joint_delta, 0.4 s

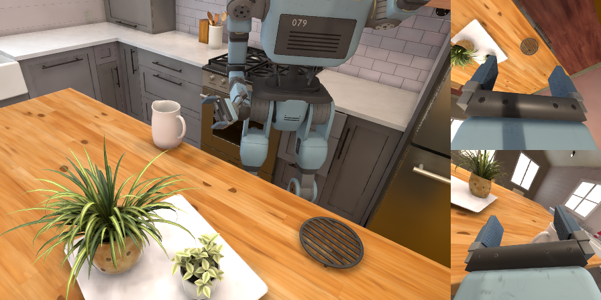R joints -36 -2 -3 124 -115 -51 -113, 330 -379 186, 65 -71 25, -68 -41 60, 94. L joints 122 3 -89 79 -59 98 -101, 501 -97 644, 0 0 -100, 0 100 0, 94. Torso joints 562. Camera 1304 -378 684, -83 5 -56, 1 100 7

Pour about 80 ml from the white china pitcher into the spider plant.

R572486500450525355538492 L500501500501500500500500
